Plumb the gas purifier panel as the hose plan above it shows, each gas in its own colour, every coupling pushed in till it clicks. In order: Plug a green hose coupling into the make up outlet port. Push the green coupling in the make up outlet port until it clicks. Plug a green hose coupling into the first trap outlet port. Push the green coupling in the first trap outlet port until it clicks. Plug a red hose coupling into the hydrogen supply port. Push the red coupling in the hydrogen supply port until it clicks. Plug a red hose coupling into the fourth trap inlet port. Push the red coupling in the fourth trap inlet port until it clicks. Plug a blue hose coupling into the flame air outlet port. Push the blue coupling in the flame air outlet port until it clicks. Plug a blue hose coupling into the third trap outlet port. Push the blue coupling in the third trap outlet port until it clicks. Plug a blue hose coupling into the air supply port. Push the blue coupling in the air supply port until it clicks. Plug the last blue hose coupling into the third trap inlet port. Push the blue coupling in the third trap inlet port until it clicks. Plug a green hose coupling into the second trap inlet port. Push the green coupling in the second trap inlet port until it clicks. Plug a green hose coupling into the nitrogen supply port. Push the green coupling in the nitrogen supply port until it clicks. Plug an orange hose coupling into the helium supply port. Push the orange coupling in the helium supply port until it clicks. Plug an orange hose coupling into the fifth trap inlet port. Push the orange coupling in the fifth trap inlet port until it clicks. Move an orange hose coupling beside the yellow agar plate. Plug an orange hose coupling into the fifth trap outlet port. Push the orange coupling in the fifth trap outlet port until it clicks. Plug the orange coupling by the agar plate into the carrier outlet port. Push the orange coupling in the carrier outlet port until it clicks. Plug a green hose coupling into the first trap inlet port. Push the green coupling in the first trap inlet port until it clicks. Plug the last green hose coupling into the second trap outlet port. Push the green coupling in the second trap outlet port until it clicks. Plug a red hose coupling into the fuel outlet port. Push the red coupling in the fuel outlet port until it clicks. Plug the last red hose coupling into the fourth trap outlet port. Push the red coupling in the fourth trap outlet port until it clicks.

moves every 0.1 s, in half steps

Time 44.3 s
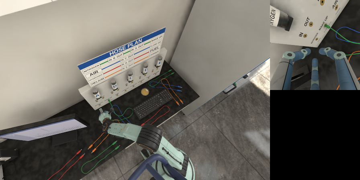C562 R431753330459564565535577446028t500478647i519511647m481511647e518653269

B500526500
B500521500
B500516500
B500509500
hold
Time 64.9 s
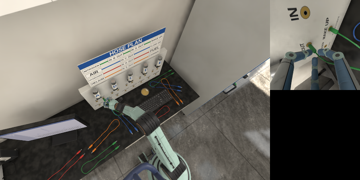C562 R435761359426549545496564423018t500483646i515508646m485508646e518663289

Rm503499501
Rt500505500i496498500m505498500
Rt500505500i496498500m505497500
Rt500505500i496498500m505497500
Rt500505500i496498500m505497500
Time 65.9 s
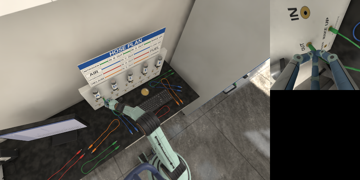C562 R436761359426549545496564423000t500494648i508505649m493505649e518663289

Ri492495498
R496498508t500506497i493495496m508494495
R492496518t500512494i486491491m516490491
R490494522t500518490i479486485m523485484
R490494522t500520489i476485483m525483482
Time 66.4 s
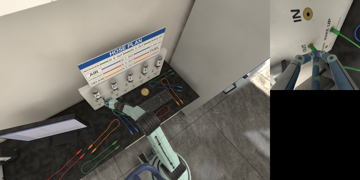C562 R435760360426550545496564423000t500497648i506507649m495507650e518663289

R488494528t500514492i482487487m519485486
R486496530t500508496i487489492m514488491
R486500524t500507496i488489492m513488491
R486500522
Ri488488492
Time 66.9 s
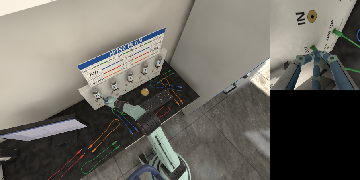C562 R435759363426551544497563423000t500499647i507510650m495510650e518664290

hold
hold
Rm513485492
hold
hold
Rm513485491
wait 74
R496502506t500505497i487488492m514488491
R504500494t500498499i494492495m507492494
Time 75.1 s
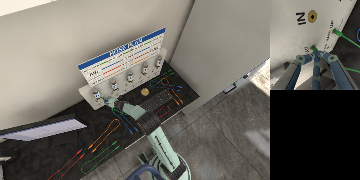C562 R435759362426550544497563423000t500499647i507509650m494509650e518663290

R512494482t500487500i504499497m495499496
R518484474t500481499i512504497m487503497
R518478472m487504498
R516474476t500490500i509504500
R512472480
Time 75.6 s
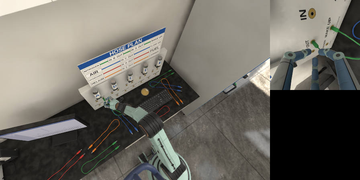C562 R438755357426549545495564423022t500480646i516510646m484510646e521657285

R510470482
R506480490
hold
hold
R500500500
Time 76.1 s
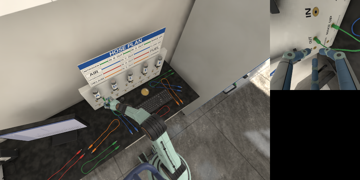C562 R440750354426549545496564423027t500478647i518511646m481511646e523654282

hold
R506492494502496498500
R518482482502488496500
R534480474504478494500
R548484472508470492500
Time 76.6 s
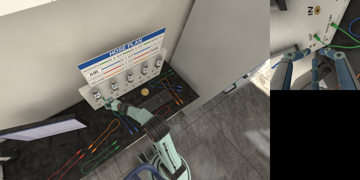C562 R443748351424550542502565424027t500478647i519511646m481511646e527651280

R556492472510466492500
R560500472510466492500
R564506472510464490500
R572510470510464490500
R578514472510464492500
